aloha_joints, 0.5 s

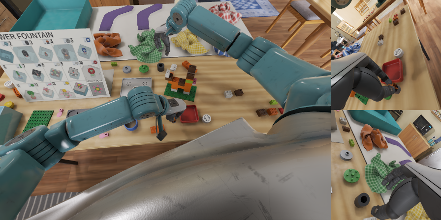R joints 62 36 -51 79 47 -66 22, 628 -243 143, -1 0 -100, 98 19 -1, 52, tips 15 13 124, 24 80 125, 6 80 125. L joints 58 4 -85 106 42 -66 18, 294 -148 92, 0 1 -100, -18 98 0, 0, tips 15 -36 124, 17 -55 126, 6 -44 67. Torso joints 336. Base. Camera 116 -26 572, 42 -19 -89, -41 -91 0
[1.005, 0.073, -1.478, 1.849, 0.737, -1.156, 0.313, 0.00, 0.015, -0.036, 0.124, 0.017, -0.055, 0.126, 0.006, -0.044, 0.067, 1.077, 0.626, -0.888, 1.378, 0.824, -1.149, 0.375, 0.54, 0.015, 0.013, 0.124, 0.024, 0.080, 0.125, 0.006, 0.080, 0.125, 0.336, 0.000, 0.000, 0.000]

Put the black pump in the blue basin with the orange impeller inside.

[1.005, 0.074, -1.478, 1.849, 0.738, -1.155, 0.312, 0.00, 0.016, -0.040, 0.123, 0.017, -0.051, 0.124, 0.006, -0.044, 0.067, 1.007, 0.507, -0.915, 1.136, 0.754, -0.943, 0.312, 0.52, 0.015, 0.015, 0.124, 0.024, 0.079, 0.125, 0.006, 0.079, 0.125, 0.336, 0.000, 0.000, 0.000]
